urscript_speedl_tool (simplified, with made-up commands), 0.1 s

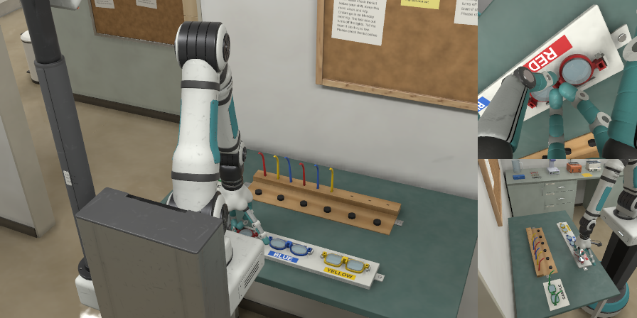R -65 1104 1330, 0 100 1, 45 -1 89, 6, tips 0 -14 146, 113 -37 129, 7 7 143, -7 7 143, -113 -36 129. Base. Camera 1146, -3 55 84, 100 5 0

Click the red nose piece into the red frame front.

speedl(in_tool([0.002, 0.000, -0.048, 0.00, 0.00, 0.00]), a=5)
rq_move(220)
set_thumb([0.000, -0.028, -0.001])
set_index([0.000, 0.000, 0.000])
set_middle([0.020, 0.031, 0.009])
set_ring([-0.020, 0.021, 0.009])
set_little([0.000, 0.000, 0.000])
set_base([0.000, 0.000, 0.00])
